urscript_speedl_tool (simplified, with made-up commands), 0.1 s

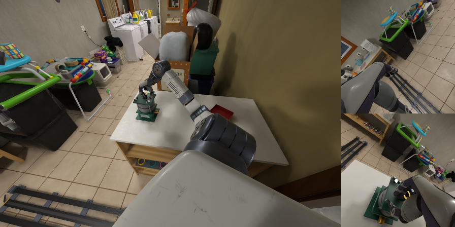R -148 444 584, 0 100 0, -93 0 36, 26, tips 15 26 124, 24 67 125, 6 67 125, -10 40 66, -21 39 59. L -487 255 225, 0 100 0, 85 0 -52, 96, tips 15 12 123, 21 -106 124, 4 -106 125, -13 -107 122, -28 -104 102. Base. Head -58 46. Camera 660, 0 72 70, 100 0 0

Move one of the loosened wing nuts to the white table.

right: speedl(in_tool([0.000, -0.003, 0.071, -0.01, 0.00, -0.08]), a=5)
right: rq_move(202)
right: set_thumb([-0.001, 0.023, 0.002])
right: set_index([0.000, -0.028, 0.001])
right: set_middle([0.000, -0.038, 0.003])
right: set_ring([0.000, 0.000, 0.000])
right: set_little([0.000, 0.000, 0.000])
left: speedl(in_tool([0.000, 0.000, 0.000, 0.00, 0.00, 0.00]), a=5)
left: rq_move(0)
left: set_thumb([0.000, 0.000, 0.000])
left: set_index([0.000, 0.000, 0.000])
left: set_middle([0.000, 0.000, 0.000])
left: set_ring([0.000, 0.000, 0.000])
left: set_little([0.000, 0.000, 0.000])
set_base([0.000, 0.000, 0.00])
set_head([0.00, 0.00])
